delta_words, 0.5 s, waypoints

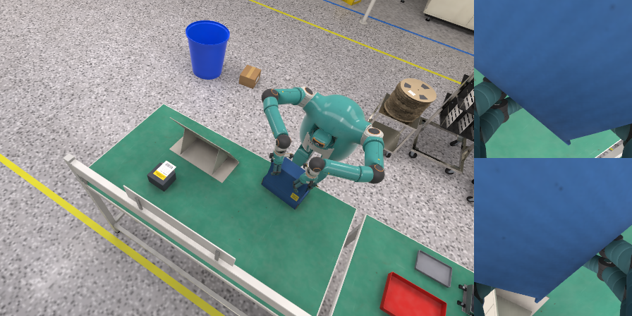R 335 1268 858, -1 100 0, 10 0 -100, 50, tips 0 -35 146, 12 32 146, -12 32 147. L 485 1268 734, 1 100 0, 100 -1 9, 50, tips 0 35 146, 12 -32 147, -12 -32 147. Base. Camera 1464, 8 81 58, 99 -10 0

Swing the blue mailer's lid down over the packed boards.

R right 30 down 29 away 36 tipaway 0 close 3t500503499i500500500m500500500 L right 30 down 29 away 36 tipaway 0 close 15t500496500i500500500m500500500 B500500500
